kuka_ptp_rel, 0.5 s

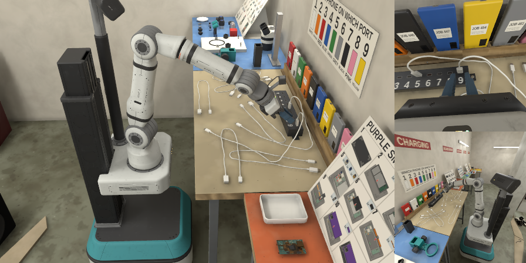R joints 18 5 107 32 25 -41, 632 -133 69, 74 -1 -67, -1 -100 0, 21. Torso joints 208. Base. Camera 281 -1175 772, 1 81 -59, 100 -2 -1

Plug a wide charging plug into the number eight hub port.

PTP_REL {A1 5.40, A2 -5.62, A3 -0.62, A4 1.16, A5 5.58, A6 24.74}
GRIP(45.7)
